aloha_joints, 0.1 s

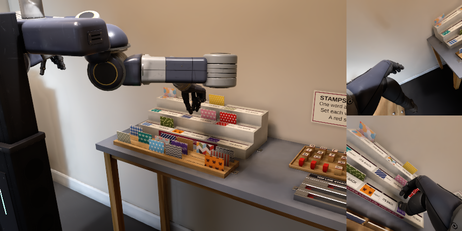R joints 63 87 -101 113 40 -63 73, 510 -254 165, 12 -3 -99, 98 -15 12, 14, tips 15 32 124, 23 61 126, 6 61 125, -10 40 66, -22 39 59. L joints -24 109 70 121 -80 -102 -96, 372 350 320, 0 0 -100, -100 0 0, 96, tips 15 12 123, 21 -106 124, 4 -106 125, -13 -107 122, -28 -104 102. Torso joints 573. Base. Camera -626 -808 589, 82 47 -33, 48 -88 -5
[-0.423, 1.904, 1.224, 2.110, -1.389, -1.777, -1.667, 1.00, 0.015, 0.012, 0.123, 0.021, -0.106, 0.124, 0.004, -0.106, 0.125, -0.013, -0.107, 0.122, -0.028, -0.104, 0.102, 1.106, 1.520, -1.759, 1.979, 0.704, -1.105, 1.270, 0.14, 0.015, 0.032, 0.124, 0.023, 0.061, 0.126, 0.006, 0.061, 0.125, -0.010, 0.040, 0.066, -0.022, 0.039, 0.059, 0.573, 0.000, 0.000, 0.000]

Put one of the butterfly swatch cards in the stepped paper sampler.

[-0.423, 1.902, 1.228, 2.112, -1.386, -1.775, -1.669, 1.00, 0.015, 0.012, 0.123, 0.021, -0.106, 0.124, 0.004, -0.106, 0.125, -0.013, -0.107, 0.122, -0.028, -0.104, 0.102, 1.190, 1.481, -1.835, 2.121, 0.611, -1.130, 1.338, 0.14, 0.015, 0.032, 0.125, 0.023, 0.061, 0.126, 0.006, 0.061, 0.125, -0.010, 0.040, 0.066, -0.021, 0.039, 0.059, 0.574, 0.000, 0.000, 0.000]
